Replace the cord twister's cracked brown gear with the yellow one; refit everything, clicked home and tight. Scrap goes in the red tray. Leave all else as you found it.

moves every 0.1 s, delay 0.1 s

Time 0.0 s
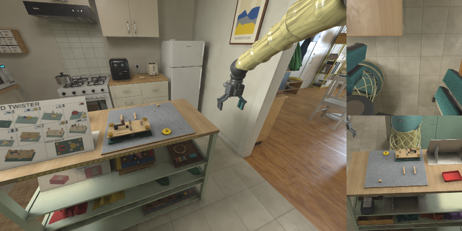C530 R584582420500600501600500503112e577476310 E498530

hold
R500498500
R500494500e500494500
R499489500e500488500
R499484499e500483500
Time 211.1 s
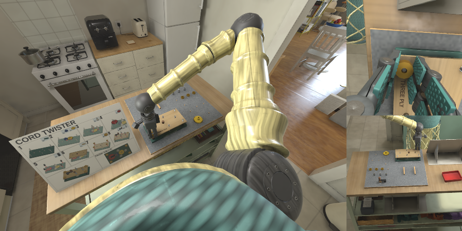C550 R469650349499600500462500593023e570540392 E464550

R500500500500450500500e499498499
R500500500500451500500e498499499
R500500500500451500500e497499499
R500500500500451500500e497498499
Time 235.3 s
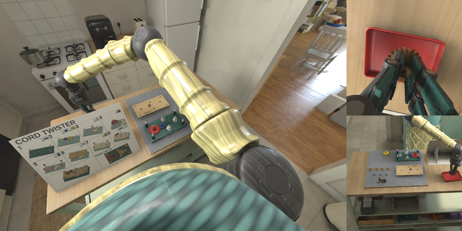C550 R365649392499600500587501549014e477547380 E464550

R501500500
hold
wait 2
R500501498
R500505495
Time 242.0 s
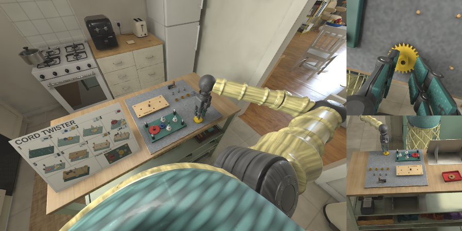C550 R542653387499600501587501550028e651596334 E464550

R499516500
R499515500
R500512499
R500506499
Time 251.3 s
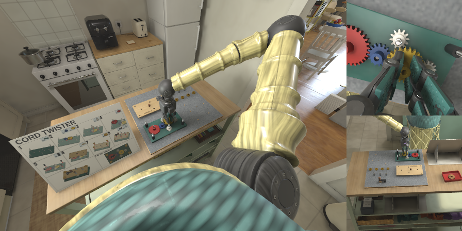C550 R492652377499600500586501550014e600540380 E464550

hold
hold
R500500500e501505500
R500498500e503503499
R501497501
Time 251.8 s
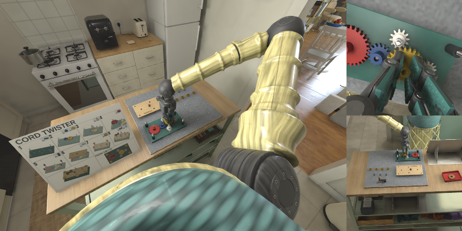C550 R492652377499600500586501550014e600540380 E464550

R501498501
R500502500
R500505500
R500504500
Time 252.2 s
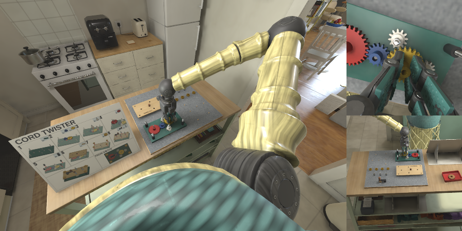C550 R492652377499600500586501551014e600541380 E464550

hold
R500504500
hold
R500503500
R500500500
R499498500
R498497500
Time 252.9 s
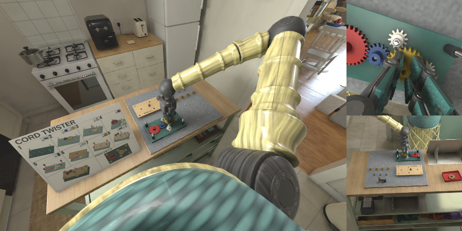C550 R492652377499600500586501550014e600540380 E464550

R497498499
R497502499
R497505499
R498505500
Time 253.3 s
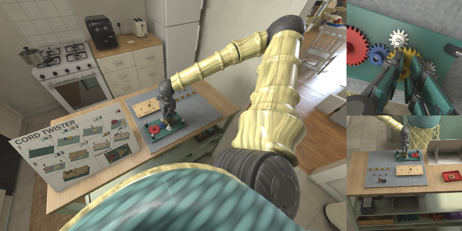C550 R491652377500600500586500550014e599540381 E464550

hold
hold
R499500501
R499498500
R501497499
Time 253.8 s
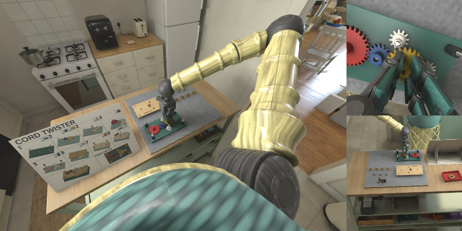C550 R491652377500600500586500550014e599540381 E464550

R502498499
R502502498
R501506499
hold
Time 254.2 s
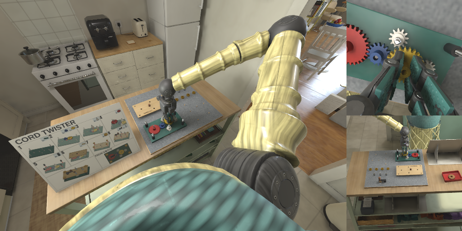C550 R492652377499600500586501550014e600540380 E464550

hold
hold
R499504500e498504502
R499508500e498505503
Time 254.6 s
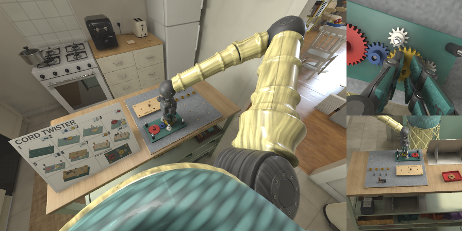C550 R492653377499600500586501550014e600540380 E464550

R499507500
hold
hold
hold
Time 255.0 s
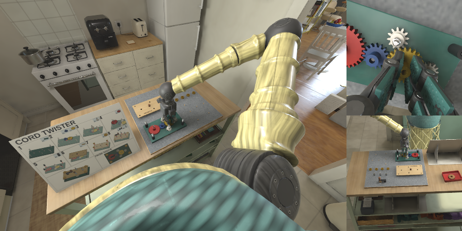C550 R492656377499600500586501551014e599542381 E464550

R499502500
R499504500
R499503500
hold
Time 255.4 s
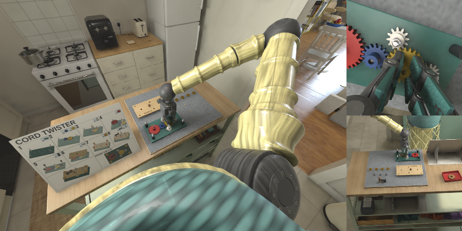C550 R492657377499600500586501551014e599542381 E464550

hold
R499500500500500500514
hold
hold
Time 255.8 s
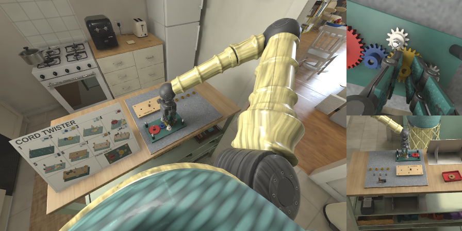C550 R492657377499600500586501551025e598542381 E464550

hold
hold
hold
R500490500
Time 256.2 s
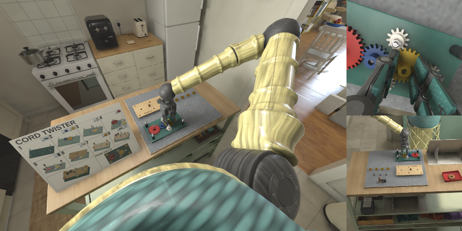C550 R492657377499600500586501551028e598542382 E464550

R500480499
R500474499
R498473500e509496494
R491476508e499493498
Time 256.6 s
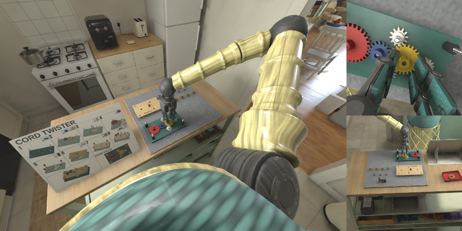C550 R492648377499600500586501551028e601540379 E464550

R483481518500500500504e485488503
R474490527e473487509
R468499533e464490513
R466506535e460494515
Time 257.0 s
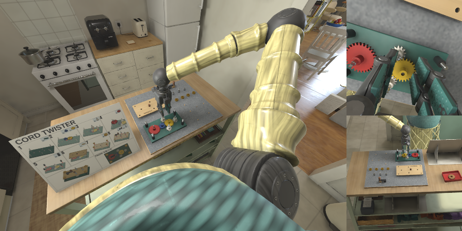C550 R484641386499600500586501551032e596535380 E464550

R467509535500501500500e460498515
R467510535e461500514
R467510535e463502512
R467509535e464504511
